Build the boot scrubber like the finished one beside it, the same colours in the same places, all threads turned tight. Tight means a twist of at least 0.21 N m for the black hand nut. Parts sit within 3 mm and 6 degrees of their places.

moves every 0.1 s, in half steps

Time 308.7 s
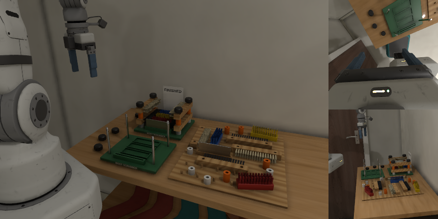C522 R430552449500600499572500431110e426446369

R500500500500500500460
R510504496500502500460
R524510489500504500460
R549518477500510500460
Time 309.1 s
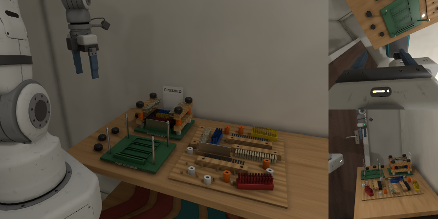C522 R432553448500600499571499430094e427446369

R570526469500514500460
R586534463500516500460
R596538458500518500464
R604540455501520498500
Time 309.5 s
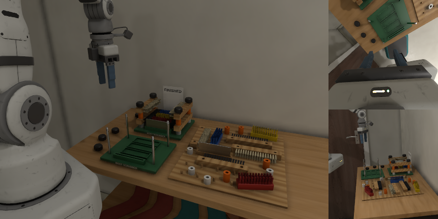C522 R450560440499600500562500422058e430446368

R605540453501520498500
R605540453499520497500
R605542453499520497500
R604542455499520497500
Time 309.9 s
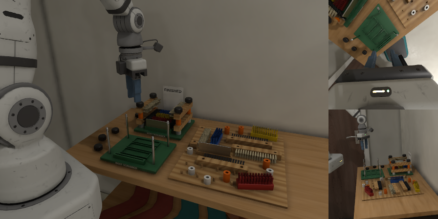C522 R476570429499600500548500412040e437447372

R604540455500520500500
R604540455500520500500
R605542453499520497500
R605542453499520497500
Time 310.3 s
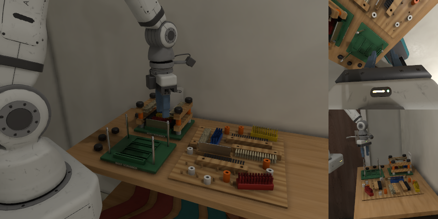C522 R498579420499600500534500406040e450451377

R604542455499518497500
R606544456499520497500
R605544453499520497500
R605542453501520498500
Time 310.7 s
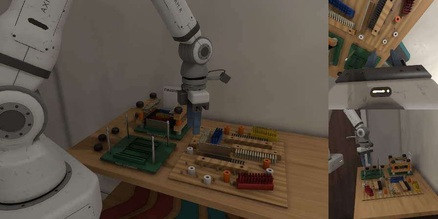C522 R520589410500600500520500402040e467457379

R604542455500520500500
R604544455498520499500
R604546455499520497500
R599546457501518498500
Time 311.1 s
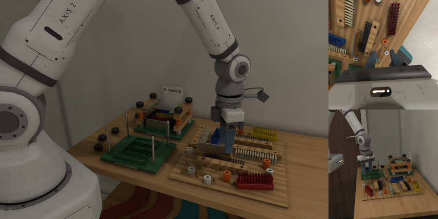C522 R543599400499600500505500400040e484467378

R593544459501518498500
R582540465498516499500
R566534474498512499500
R547528481501510498500
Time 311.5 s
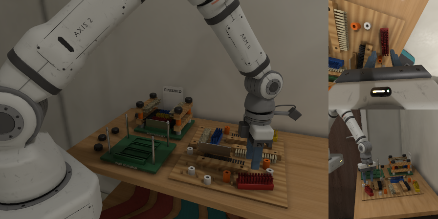C522 R559607394499600500494500400040e497479376

R530522487501506498500
R515514491
R505504498500502500500
hold
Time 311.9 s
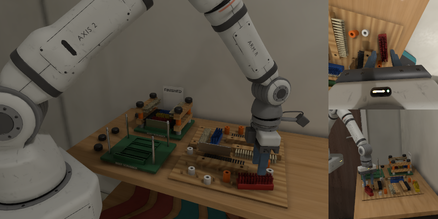C522 R562609392499600500492500400040e501482375

hold
R498502499
R496512500
R494524499
R494538499
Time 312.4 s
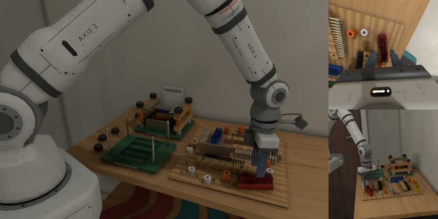C522 R561612392499600500492500400040e502483375

R496544500
R498542499
R500534500
R500524500
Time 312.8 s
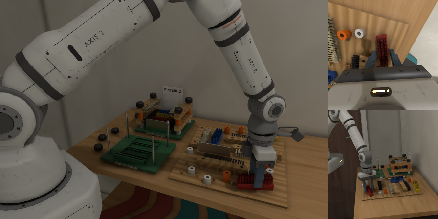C522 R560621392499600500492500400040e505489376

R500516500498500499460
R500508500
hold
hold
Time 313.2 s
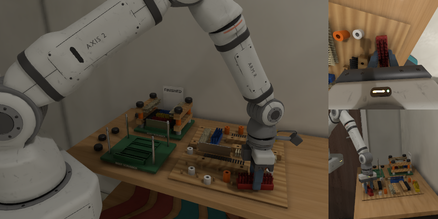C522 R560623392500600499492499400027e506490377

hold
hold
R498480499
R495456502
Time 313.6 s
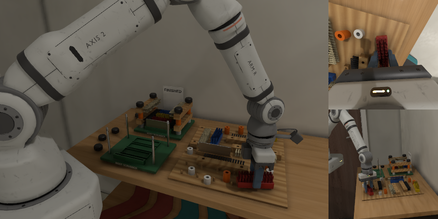C522 R560622392500600500492499400027e506489377

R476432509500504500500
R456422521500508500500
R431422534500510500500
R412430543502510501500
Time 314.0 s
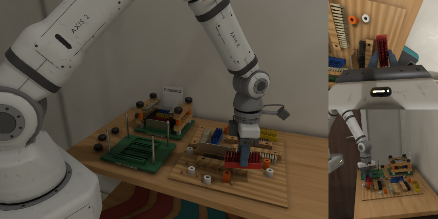C522 R549604398500600500486500401028e494476377

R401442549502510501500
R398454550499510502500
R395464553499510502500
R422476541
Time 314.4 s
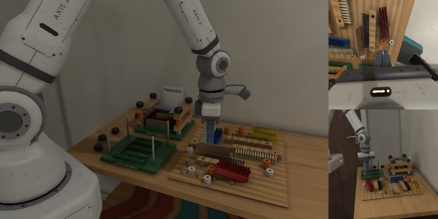C522 R529596407500600499479500402003e478464381

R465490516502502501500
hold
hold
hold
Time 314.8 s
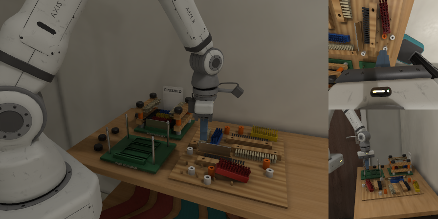C522 R525594409500600500478500402000e475462381

R500500500500500500538
hold
hold
hold
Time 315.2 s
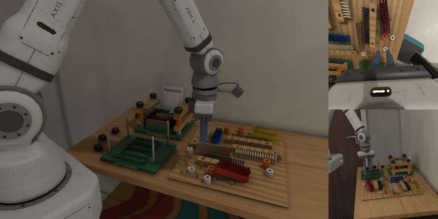C522 R525594409500600500478500402021e475462381

hold
hold
hold
hold
R500498500500498500540
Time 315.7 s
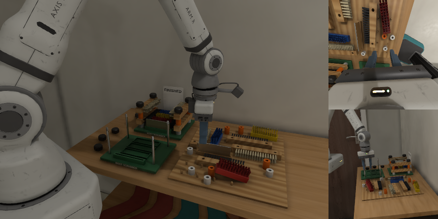C522 R525594409500600500478500402038e475462381

R508500497500486500540
R518502493500470500540
R529504488500456500540
R536504487500448500540
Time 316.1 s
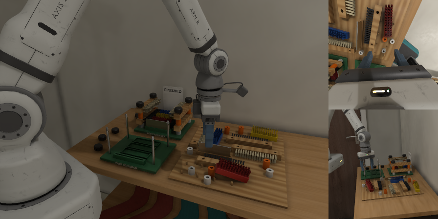C522 R529595408500600500499500400068e477463380

R536508487500444500540
R538512488498442499533
R536514487498440499500
R534516486500442500500
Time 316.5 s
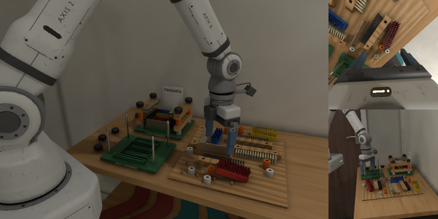C522 R536597405500600500536500407100e482467380

R531520487501442498500
R529526488501442498500
R527528492498442499500
R523532492498442499500
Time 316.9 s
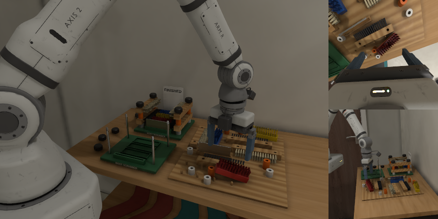C522 R543602403500600500576500435110e489472380

R516534494500442500500
R510534496500444500500
R508532497501452498500
R503526499500462500500
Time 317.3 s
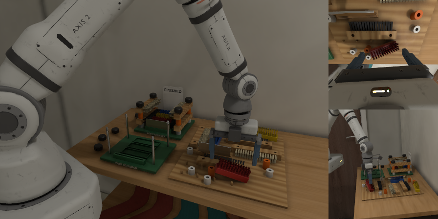C522 R546610402500600500596500471110e494477381

R501514498500478500500
R500504500
hold
hold
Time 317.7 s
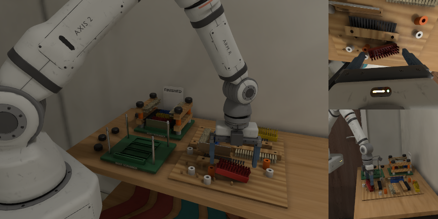C522 R546612402500600500598500481110e495478381

R494508498500508500500
R490520498500516500500
R492528499500512500500
R498530499
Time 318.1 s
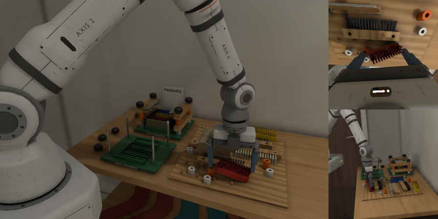C522 R545615401501600500596499473110e496479382

R496528498
R494532499500500504460
R491530501501500507460
R488526502501498509460
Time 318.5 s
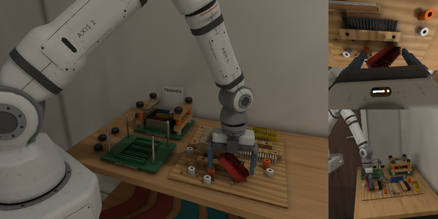C522 R545618401501600500596499473104e497481383

R497516501500498504460
R503514499500500500460
R505512498499500497490
R505512498498500495490
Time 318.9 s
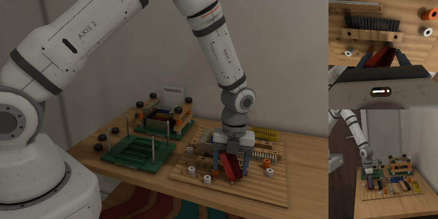C522 R545618401498600500597502474076e498482382

R505512498498500495460
R498512499499500497460
R498512499499500497460
R505512498498500495460
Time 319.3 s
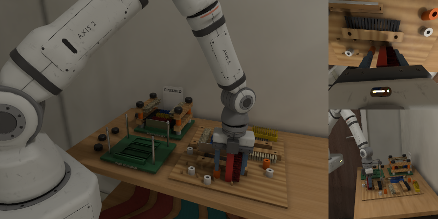C522 R544618401498600501596502474058e498482382

R505512498498500495460
R503512499498500495460
R503512499499500497460
R504512500499500497490
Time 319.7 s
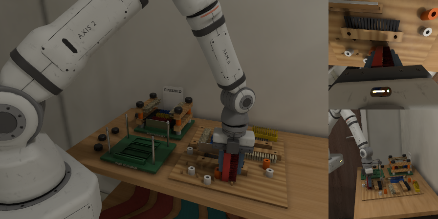C522 R544618401498600501597502474041e498481382

R504512500499500497490
R503512499499500497490
hold
hold
R503512499499500497540
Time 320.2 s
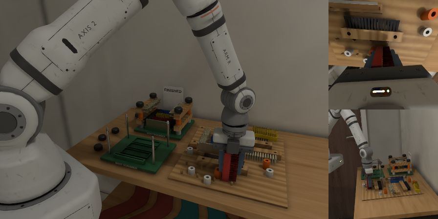C522 R544618401498600501597502474041e498481382

R503512499499500497540
R497512501499500497540
R496512500499500497540
R497512501499500497540
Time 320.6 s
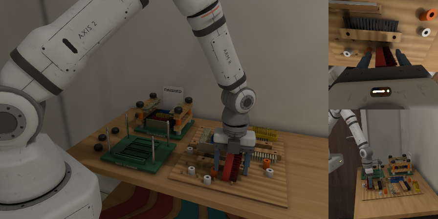C522 R545618401499600501597501474076e498481382

R498512499499500497534
hold
hold
hold
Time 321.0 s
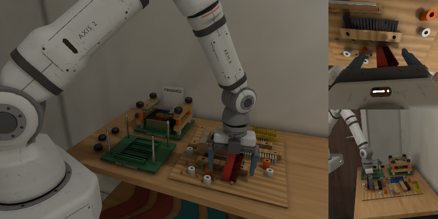C522 R545618401499600501597501474108e498482382

hold
R500502500497498497500
R502486501497494497500
R506470502500492496500
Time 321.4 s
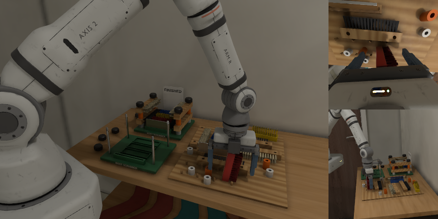C522 R545617401499600500597501476110e497481382

R508464501501492498500
R506474501500494500500
hold
hold
